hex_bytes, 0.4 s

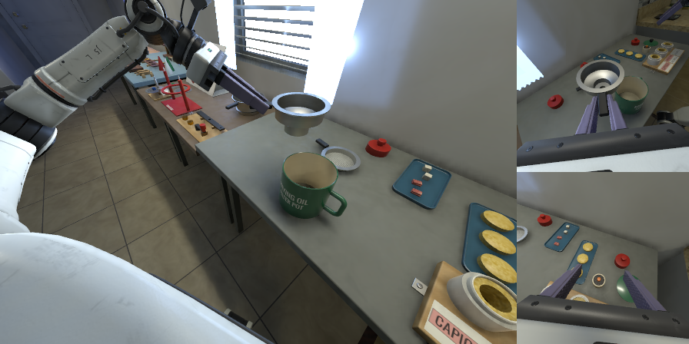R 556 194 -1, 40 73 55, 81 0 -59, 100. L 9 178 416, 80 60 0, 1 0 -100, 21. Base. Camera 413, 0 70 71, 100 0 0

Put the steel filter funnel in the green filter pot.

8008008008008008003807F6A4488C800800800FFF800800800
